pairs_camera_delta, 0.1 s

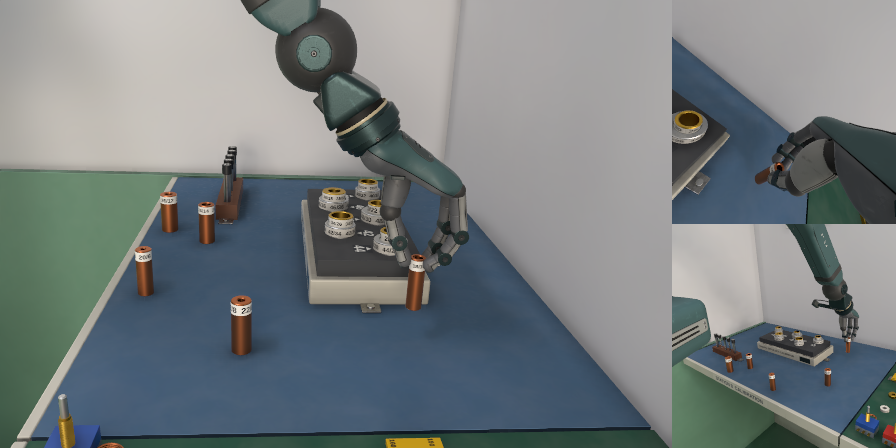R 87 33 660, -4 94 34, 100 5 -1, 10, tips 15 34 125, 24 59 126, 7 59 125. Camera 356, 5 -94 -34

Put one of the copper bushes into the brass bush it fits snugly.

position x=-4 y=-40 z=+7 rotation rx=+0.1 ry=-1.7 rz=-0.6 grip=-10 thumb thumb_x=+0 thumb_y=+8 thumb_z=-2 index index_x=-1 index_y=-3 index_z=-1 middle middle_x=-1 middle_y=-4 middle_z=-2
